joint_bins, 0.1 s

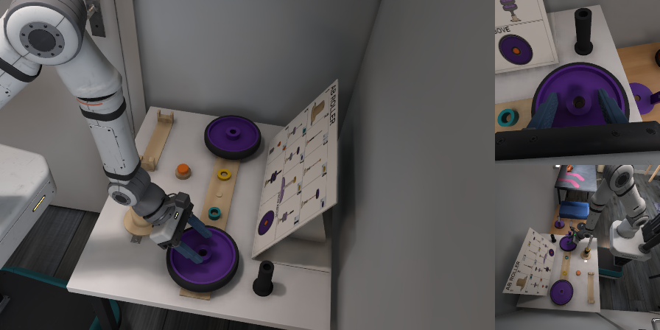R joints -23 41 134 -157 39 -3, 545 148 78, 69 2 -73, 3 -100 0, 60. Torso joints 479. Camera 729 -376 952, -13 67 -73, 96 26 7

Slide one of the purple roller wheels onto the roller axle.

128 131 127 127 130 129 128 128
